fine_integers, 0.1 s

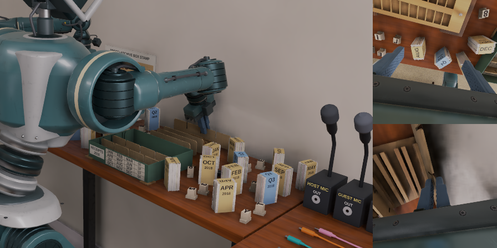R 635 -18 853, 40 0 -91, 91 0 40, 7. L 378 339 983, -1 0 -100, 0 -100 0, 110. Base. Camera -620 -1022 1377, 72 63 -30, 67 -74 5
63455,-1814,85258,19932,19932,4241,706,37844,33900,98285,-31381,-5,177,11000,0,0,0

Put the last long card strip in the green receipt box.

64194,-1833,86626,19550,19561,4778,0,37892,33910,98264,-31384,-4,190,11000,-10,9,0
